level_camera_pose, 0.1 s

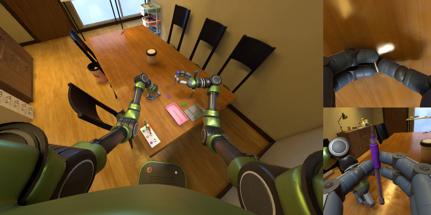R 102 485 565, -85 -1 53, 53 4 85, 5, tips 0 -12 145, 12 10 146, -12 10 146. L -71 741 574, 0 100 1, 99 0 17, 1, tips 0 10 128, 12 -7 130, -12 -9 131. Base. Camera 741, 0 84 54, 100 0 0
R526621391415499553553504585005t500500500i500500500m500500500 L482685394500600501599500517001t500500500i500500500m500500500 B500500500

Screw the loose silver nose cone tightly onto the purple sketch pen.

R525621391415499553553504584000t500516493i500486493m500489495 L482685393500600500598500517000t500499500m500502499
